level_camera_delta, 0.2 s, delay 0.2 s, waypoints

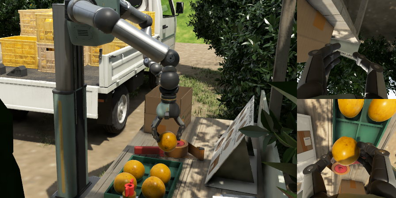R 89 531 1291, 1 100 0, -100 1 4, 68, tips 0 -44 145, 23 34 147, 0 41 147, -23 36 147. L 202 555 2088, 60 46 -65, 64 22 74, 32, tips 0 25 144, 23 -23 146, 0 -24 147, -23 -24 146. Base. Camera 683, 1 28 96, 100 -3 0

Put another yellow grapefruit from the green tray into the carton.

R509446602508464494486t500522496i500491498m500484498r500489498 L500501500500500500501t500500500i500500500m500500500r500500500 B500500500
